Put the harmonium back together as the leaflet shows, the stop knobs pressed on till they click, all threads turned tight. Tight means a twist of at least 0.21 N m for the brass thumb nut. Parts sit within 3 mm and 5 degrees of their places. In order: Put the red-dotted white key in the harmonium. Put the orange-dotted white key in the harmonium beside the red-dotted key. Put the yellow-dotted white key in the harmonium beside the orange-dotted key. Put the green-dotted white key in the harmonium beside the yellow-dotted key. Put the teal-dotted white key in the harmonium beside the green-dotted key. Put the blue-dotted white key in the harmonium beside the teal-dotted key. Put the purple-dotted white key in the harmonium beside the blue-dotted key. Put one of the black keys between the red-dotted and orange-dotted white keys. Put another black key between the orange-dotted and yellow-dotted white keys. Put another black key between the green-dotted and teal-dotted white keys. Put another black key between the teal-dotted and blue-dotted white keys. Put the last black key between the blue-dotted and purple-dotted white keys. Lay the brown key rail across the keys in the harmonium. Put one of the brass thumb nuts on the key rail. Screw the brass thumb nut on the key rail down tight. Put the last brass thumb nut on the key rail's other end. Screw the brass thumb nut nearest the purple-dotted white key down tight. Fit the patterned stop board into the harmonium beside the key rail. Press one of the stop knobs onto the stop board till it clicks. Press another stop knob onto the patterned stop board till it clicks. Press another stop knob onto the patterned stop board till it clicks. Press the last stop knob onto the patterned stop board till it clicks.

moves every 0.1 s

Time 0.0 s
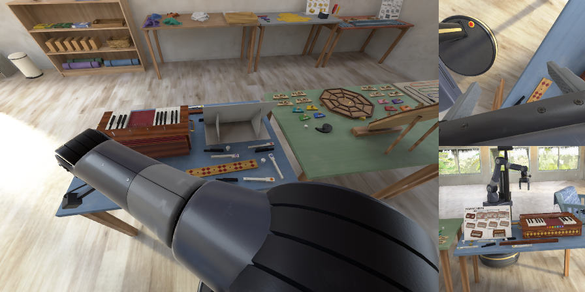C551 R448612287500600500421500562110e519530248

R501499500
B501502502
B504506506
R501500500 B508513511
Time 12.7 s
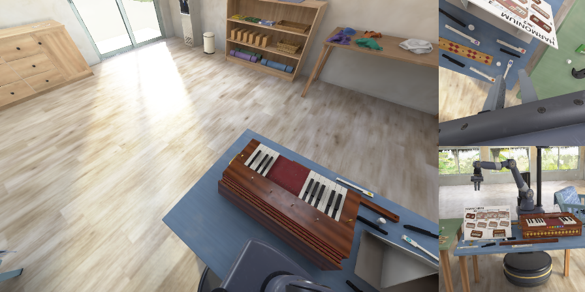C551 R684594198507600495599493511024e597535219

R500555501499483500500
R500556500499483500500
R500556500498483501500
R500555500498483501500
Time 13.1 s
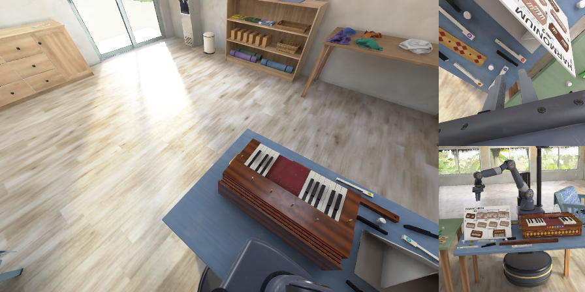C551 R684619198507600495593495537024e599537219

R500556501499483500500
R500555501499484500500
R500556500499483501500
R500555500499483501500
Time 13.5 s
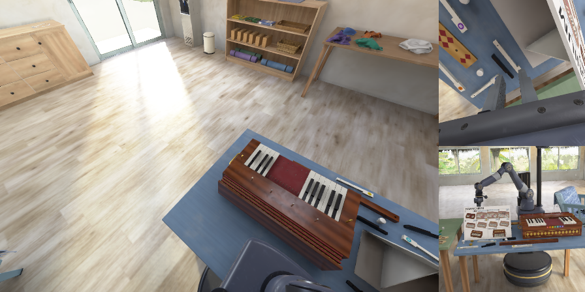C551 R684644198507600496581497559024e607542217

R500556500499483500500
R500553501498484500500
R499551501498485500500
R500542501499487500500
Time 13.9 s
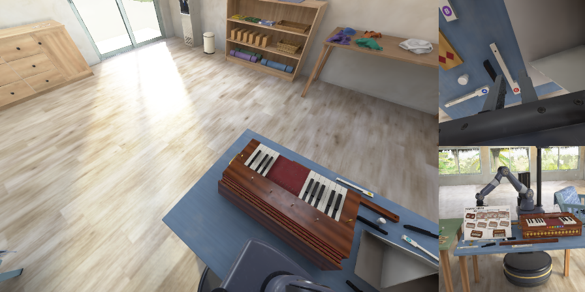C551 R684667199507600495564499576024e616551215

R500532500500490500500
R500523499500493500500
R499518500499496500500
R500509500499498500500
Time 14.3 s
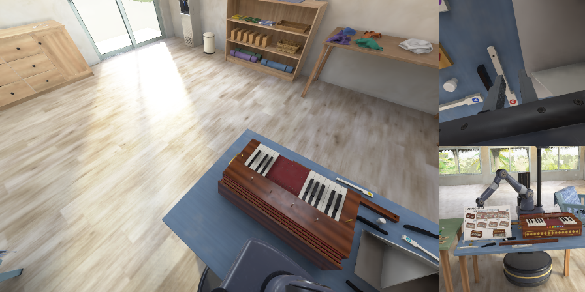C551 R684676199507600495557500582024e621557214

hold
R499499500
hold
R499498500
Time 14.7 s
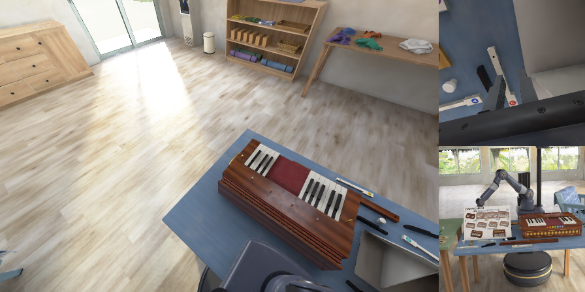C551 R684677199507600495557500582024e622558214

R499493500
R497488500500501500500
R490489499500502500500
R484494497500503500500
